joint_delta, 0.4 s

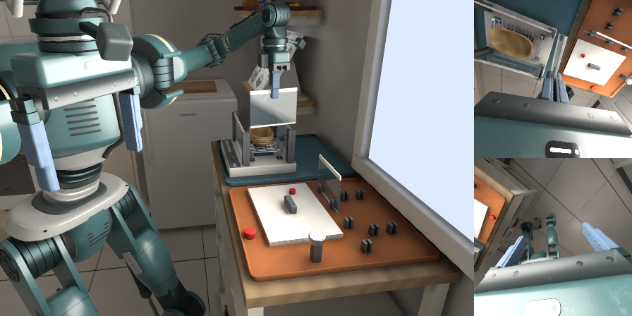R joints 140 52 -110 114 -55 97 -121, 355 -217 342, 0 0 -100, 0 -100 0, 110. L joints 88 99 -63 118 103 -111 -115, 284 454 268, 1 0 -100, 69 -72 0, 3. Torso joints 395. Base. Camera 683 -456 501, -46 79 -40, 87 49 -2

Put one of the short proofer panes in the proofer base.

R499500500500499499500500 L517556463515496521401497 B500500500
